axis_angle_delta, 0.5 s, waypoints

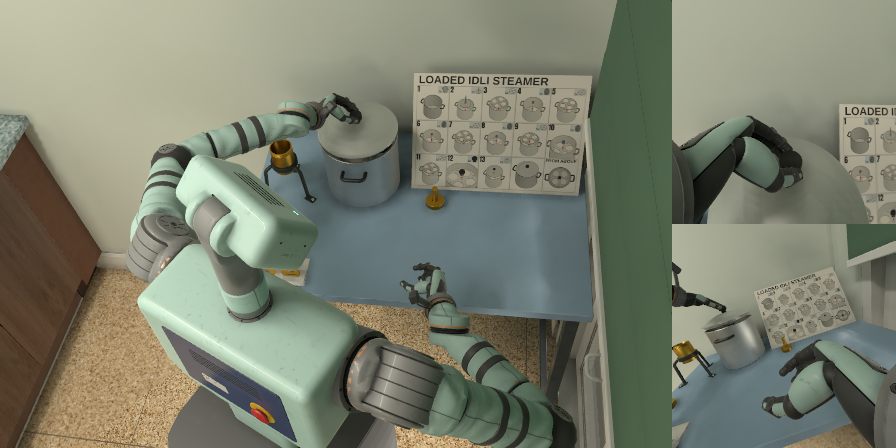R 392 -30 131, 8 88 -47, 100 -9 0, 22, tips 13 16 104, 13 63 106, 5 37 63. L 668 282 241, 48 -57 -66, -77 -64 -1, 22, tips 13 -22 104, 17 -56 105, 3 -57 105. Base. Camera -326 -490 1412, 46 42 -78, 55 -83 -12

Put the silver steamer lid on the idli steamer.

right position: 0.0 0.0 0.0; gripper: 2.2; thumb: 0.0 0.0 0.0; index: -0.1 0.0 0.0; middle: 0.0 0.0 0.0
left position: 0.0 -0.1 -1.4; rotation: 0.81 0.54 -0.22 0.8; gripper: 0.7; thumb: 0.3 -2.5 -0.9; index: 0.0 1.8 -0.6; middle: 0.0 0.9 -0.2
base: 0.0 0.0 0.0
